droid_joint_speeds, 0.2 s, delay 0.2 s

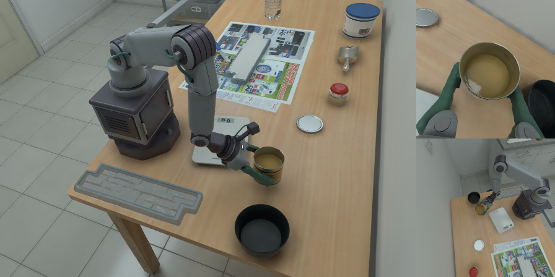R joints 24 63 127 -42 -56 -8, 437 -66 80, 71 29 -65, 38 -93 0, 83. Camera 532 -579 750, -31 61 -73, 92 38 -8

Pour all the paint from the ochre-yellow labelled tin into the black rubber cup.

[0.32, -0.19, -0.01, 0.20, 0.13, 0.14, 0.31]
